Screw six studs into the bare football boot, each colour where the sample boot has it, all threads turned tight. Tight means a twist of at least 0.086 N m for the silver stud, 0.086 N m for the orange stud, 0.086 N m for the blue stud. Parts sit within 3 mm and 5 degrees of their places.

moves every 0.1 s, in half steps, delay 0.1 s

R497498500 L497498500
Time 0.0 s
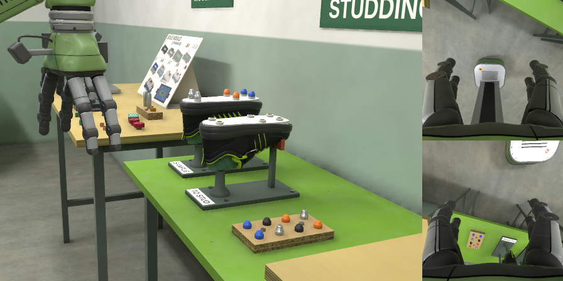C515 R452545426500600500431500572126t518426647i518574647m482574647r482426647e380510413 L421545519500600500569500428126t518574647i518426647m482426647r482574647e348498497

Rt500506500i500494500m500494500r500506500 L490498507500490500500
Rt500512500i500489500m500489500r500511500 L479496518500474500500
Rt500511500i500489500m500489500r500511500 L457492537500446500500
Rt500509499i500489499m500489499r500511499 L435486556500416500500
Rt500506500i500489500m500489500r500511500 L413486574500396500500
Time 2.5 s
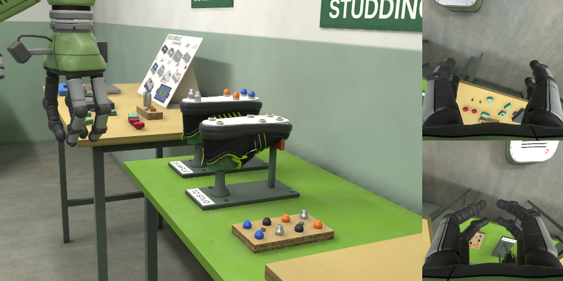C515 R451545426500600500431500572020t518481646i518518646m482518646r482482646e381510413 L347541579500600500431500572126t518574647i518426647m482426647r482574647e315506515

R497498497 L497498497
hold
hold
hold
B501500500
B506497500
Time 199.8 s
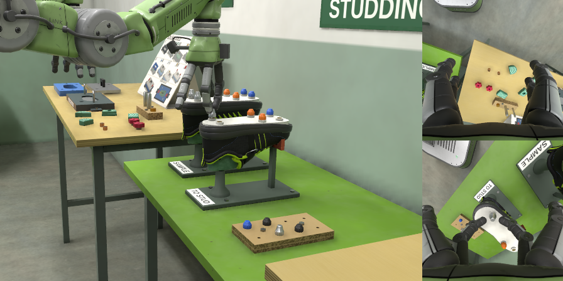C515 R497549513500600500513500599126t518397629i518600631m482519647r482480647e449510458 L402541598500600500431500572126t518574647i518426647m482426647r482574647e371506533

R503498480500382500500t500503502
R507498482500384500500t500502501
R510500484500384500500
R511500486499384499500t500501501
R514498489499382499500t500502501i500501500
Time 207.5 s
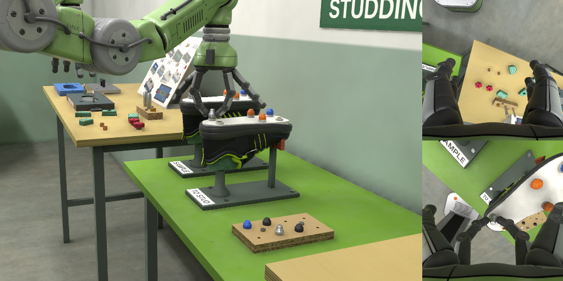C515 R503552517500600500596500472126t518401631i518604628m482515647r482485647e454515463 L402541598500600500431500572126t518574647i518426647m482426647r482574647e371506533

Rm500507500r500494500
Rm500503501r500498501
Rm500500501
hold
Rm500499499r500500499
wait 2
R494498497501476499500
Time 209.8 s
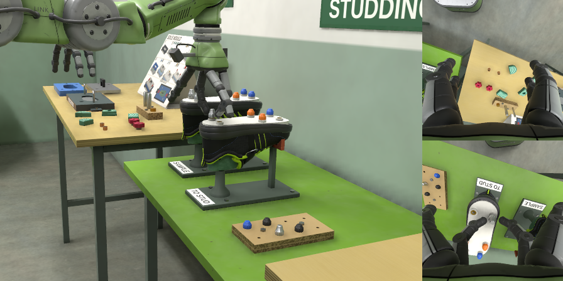C515 R499552509500600500421500562126t518401631i518604628m482519646r482481646e447505454 L402541598500600500431500572126t518574647i518426647m482426647r482574647e371506533

R517498494500380500500e510496504
R517498497500380500500
R517498500501380499500
R516498504501380499500e511494509
R513500507500382500500e513494513
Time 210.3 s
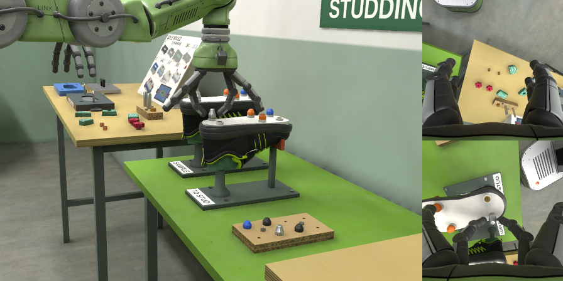C515 R504552509500600500408500461126t518401631i518604628m482519646r482481646e450502455 L402541598500600500431500572126t518574647i518426647m482426647r482574647e371506533

R513498510500382500500e514494514
R510496513501380499500
R506500514501380499500
R500498517501380499500e507490513
R497498517500380500500e506494511
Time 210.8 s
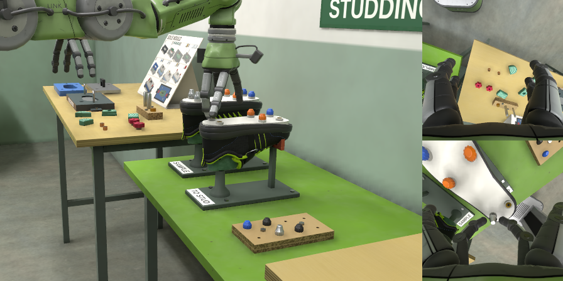C515 R506552512500600500489500401126t518401631i518604628m482519646r482481646e452499458 L402541598500600500431500572126t518574647i518426647m482426647r482574647e371506533

R493498516500380500500e503498511
R491498514500382500500e500496508
R489500511503382500500e497502506
R486498508503384500500
R484500504500404500500
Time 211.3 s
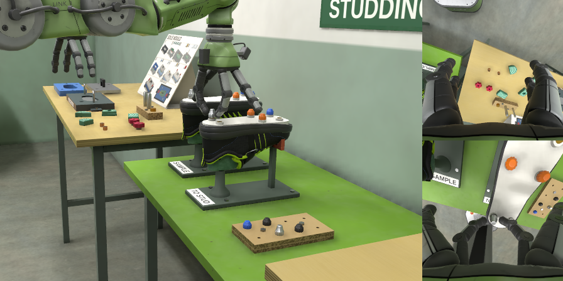C515 R504552516500600500581500442126t518401631i518604628m482519646r482481646e452499460 L402541598500600500431500572126t518574647i518426647m482426647r482574647e371506533

R489498503500430500500
R494498500500462500500
R497498497500486500500
R500500497500498500500
R500500497
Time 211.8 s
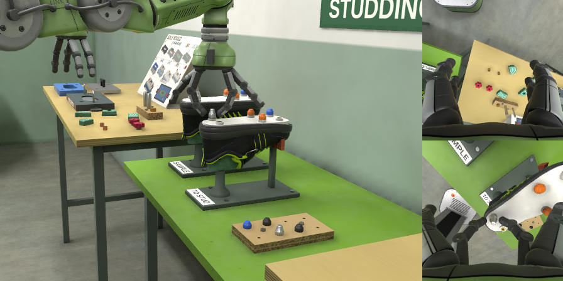C515 R503552517500600500598500482126t518401631i518604628m482519646r482481646e451497460 L402541598500600500431500572126t518574647i518426647m482426647r482574647e371506533

Rm500491500r500509500
Rm500490500r500510500
hold
Rm500492499r500506500
Rm500487497r500509498
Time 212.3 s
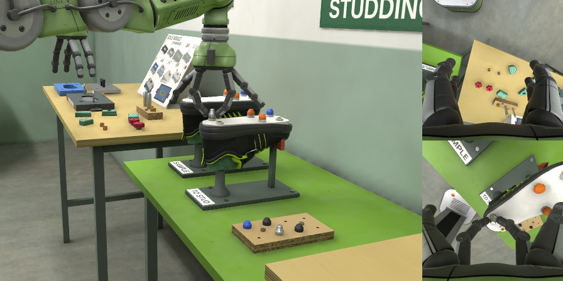C515 R503552517500600500598500482126t518401631i518604628m482514648r482487648e451497460 L402541598500600500431500572126t518574647i518426647m482426647r482574647e371506533

Rm500486497r500513497
Rm500484495r500515495
Rm500482493r500517494
Rr500518492
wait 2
R500502497500524500500
R504502496500550500500
R509502492500582500500
R511502489500604500500
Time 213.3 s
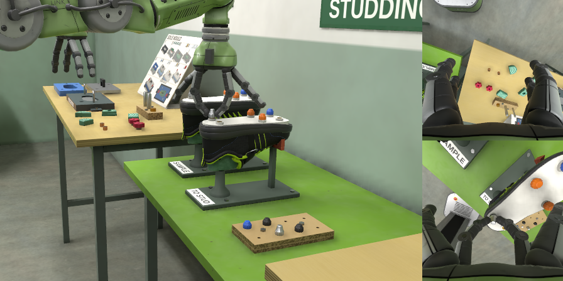C515 R504552517500600500592500460126t518401631i518604628m482514649r482488648e452498460 L402541598500600500431500572126t518574647i518426647m482426647r482574647e371506533

R510500484500618500500
R507500482501620499500
R504502482501620499500
R500502480501620501500
R494502480501620501500
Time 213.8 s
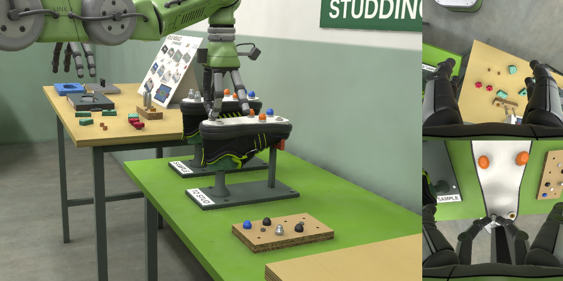C515 R507552513500600500513500401126t518401631i518604628m482514649r482488648e453504459 L402541598500600500431500572126t518574647i518426647m482426647r482574647e371506533

R493502482500620500500
R489502483499618501500
R485502484499620501500
R482502487500620500500
R480502491500620500500e492518494
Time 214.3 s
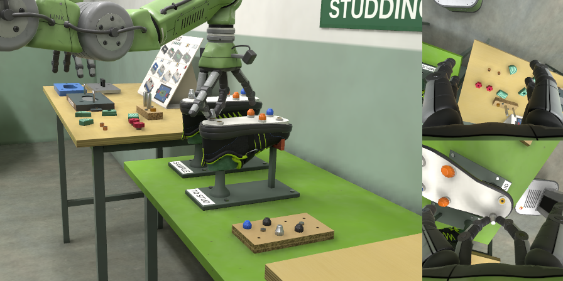C515 R505552509500600500421500439126t518401631i518604628m482514649r482488648e451511457 L402541598500600500431500572126t518574647i518426647m482426647r482574647e371506533

R479502496499618501500e489504494 Le501502501
R479502498499618501500e492500497
R479502504500620500500
R480502506500620500500
R482502510500618500500
